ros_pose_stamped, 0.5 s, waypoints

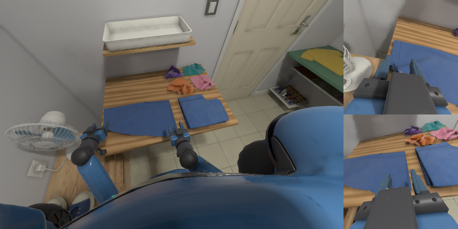R 386 -111 873, 92 0 -39, 0 -100 0, 54. L 494 293 876, 89 0 -46, 0 -100 1, 54. Base. Camera 98 -18 1450, 53 -14 -84, -26 -97 0
right_pose: {position: {x: 0.3856, y: -0.1114, z: 0.8727}, orientation: {x: 0.833, y: -0.001, z: 0.553, w: 0.002}}
right_gripper: {position: 0.0540}
left_pose: {position: {x: 0.4945, y: 0.2927, z: 0.8765}, orientation: {x: 0.854, y: 0.001, z: 0.521, w: 0.003}}
left_gripper: {position: 0.0542}
base: {forward: 0.0000, left: 0.0000, turn_left: 0.000}

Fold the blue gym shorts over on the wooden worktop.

right_pose: {position: {x: 0.3869, y: -0.1102, z: 0.8773}, orientation: {x: 0.850, y: -0.001, z: 0.526, w: 0.002}}
right_gripper: {position: 0.0567}
left_pose: {position: {x: 0.4904, y: 0.2882, z: 0.8932}, orientation: {x: 0.893, y: 0.002, z: 0.449, w: 0.003}}
base: {forward: 0.0001, left: 0.0000, turn_left: 0.000}
